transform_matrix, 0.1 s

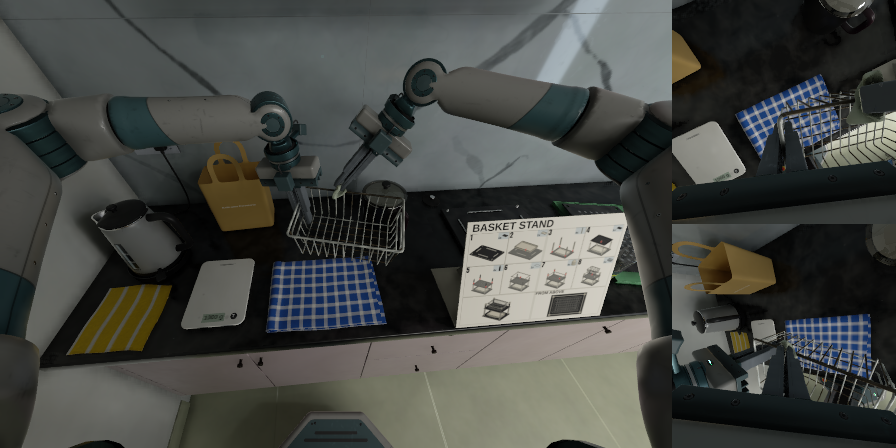R 611 -13 1179, -3 57 -82, -22 -80 -55, 3. L 580 78 1093, 0 -15 -99, -19 -97 15, 5. Base. Head 0 46. Camera 138 0 1530, 69 0 -72, 0 -100 0
right matrix: 0.974 -0.224 -0.030 0.611 -0.167 -0.803 0.572 -0.013 -0.152 -0.552 -0.820 1.179; gripper: 0.003
left matrix: 0.981 -0.194 0.002 0.580 -0.191 -0.970 -0.151 0.078 0.031 0.148 -0.988 1.093; gripper: 0.005
base: 0.000 0.000 0.000
head: -0.001 0.801

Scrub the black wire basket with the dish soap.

right matrix: 0.974 -0.224 -0.031 0.608 -0.169 -0.813 0.557 -0.021 -0.150 -0.537 -0.830 1.178; gripper: 0.000
left matrix: 0.981 -0.196 0.002 0.580 -0.193 -0.967 -0.165 0.077 0.034 0.161 -0.986 1.095; gripper: 0.000
head: -0.003 0.801
